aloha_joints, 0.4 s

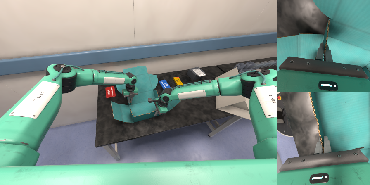R joints 83 36 -121 100 89 -45 -41, 517 -137 43, -7 25 -97, 98 22 -2, 4. L joints 83 11 -116 68 101 -71 77, 617 54 67, -18 7 -98, 36 -92 -13, 3. Torso joints 742. Base. Head -1 49. Camera 134 -2 730, 66 -2 -75, -3 -100 0
[1.451, 0.188, -2.030, 1.194, 1.764, -1.239, 1.348, 0.03, 1.455, 0.621, -2.116, 1.738, 1.555, -0.791, -0.708, 0.03, 0.742, 0.000, 0.000, 0.000, -0.026, 0.851]

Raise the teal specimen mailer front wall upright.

[1.508, 0.165, -2.140, 1.397, 1.498, -1.111, 1.759, 0.03, 1.448, 0.616, -2.118, 1.729, 1.544, -0.781, -0.690, 0.00, 0.742, 0.000, 0.000, 0.000, -0.026, 0.850]
